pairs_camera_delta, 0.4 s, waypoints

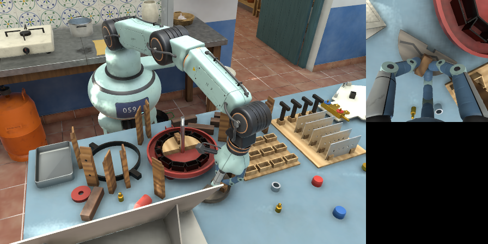R 112 175 851, -18 73 66, 62 -43 65, 12, tips 0 -21 147, 7 7 143, -7 7 143. Base. Camera 687, 1 -81 -59

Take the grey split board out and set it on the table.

position x=-1 y=+4 z=+3 rotation rx=-0.1 ry=+0.0 rz=+0.0 grip=-12 thumb thumb_x=+0 thumb_y=+23 thumb_z=-12 index index_x=+0 index_y=-15 index_z=-5 middle middle_x=+0 middle_y=-15 middle_z=-4 | base forward=+0 left=+0 turn_left=+0.0
